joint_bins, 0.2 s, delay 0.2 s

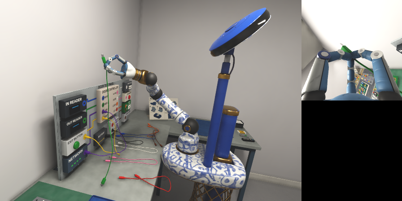R joints 24 61 124 105 35 -56 76, 507 365 632, 75 62 26, 19 17 -97, 0, tips 0 -8 130, 8 1 134, -8 2 134. Torso joints 572. Base. Camera 137 1055 663, 19 -95 -24, -97 -22 8

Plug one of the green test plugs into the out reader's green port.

127 118 135 148 139 99 138 21 128 128 128 128 128 128 128 128 128 128 128 128 128
